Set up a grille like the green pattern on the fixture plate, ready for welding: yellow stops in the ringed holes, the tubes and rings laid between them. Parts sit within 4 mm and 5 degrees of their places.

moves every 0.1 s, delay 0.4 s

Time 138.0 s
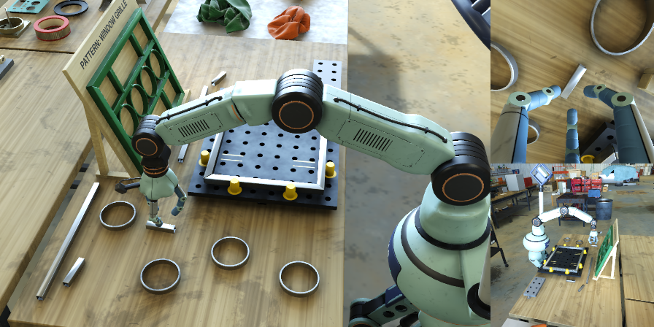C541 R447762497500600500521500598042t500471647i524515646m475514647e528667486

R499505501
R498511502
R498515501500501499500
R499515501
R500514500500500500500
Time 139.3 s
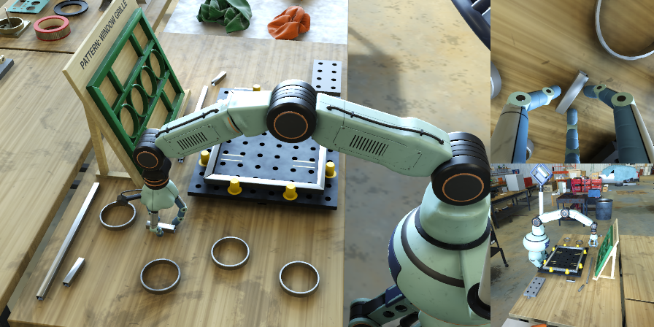C541 R447772497500600500522500598042t500471647i524515646m475514647e525674486

Rt500503498i496497498m505498498
Rt500508496i491494495m509494495
Rt500514492i485490490m515490490
R500496500t500516492i485489490m515489490
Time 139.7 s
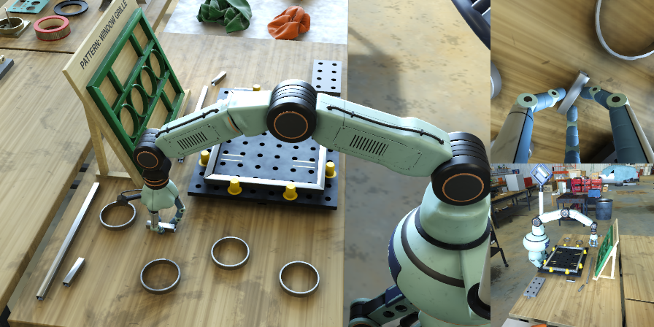C541 R447771497500600500522500598023t500481647i517510647m483510647e525674486

R500489500t500517492i489490493m511489493
R500479500t500518491i495490496m505489496
R500469500i496489496m503488496
R503462503t500517492i497488496
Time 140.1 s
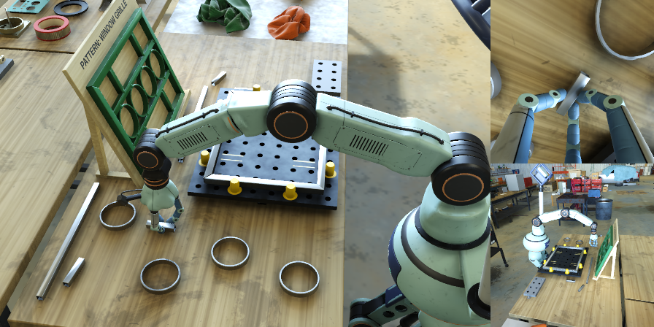C541 R447771497500600500522500598013t500482646i509509643m491509643e525674486

R507460508
R515466518500499500500i498488496m502487496
R525477532
R532488542500498499500t500518491i499488496m501487496
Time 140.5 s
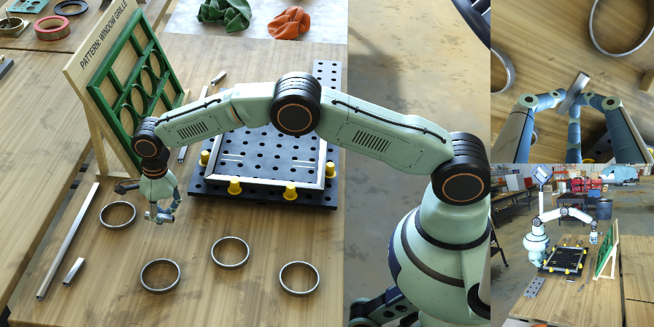C541 R447761497500600500522500598010t500482646i507508642m493508643e527669486

R536495546
R537499547500498500500i500487497m500486496
R537500546500498500500
R538500547500498499500m499486496
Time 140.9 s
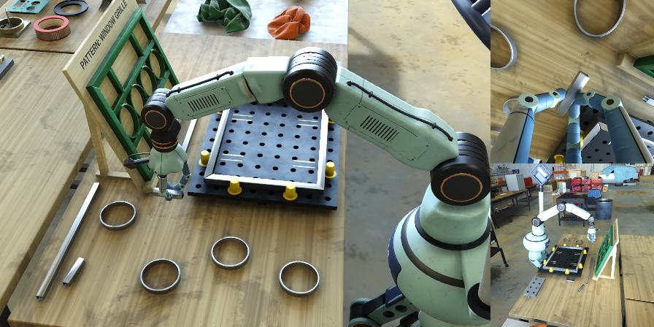C541 R455749508499600500521500598010t500481646i507507642m493507643e533657489

R537500547500498499500
R536500547501498500500t500517492i490492493m510491493
R537500546
R533504541500499500500
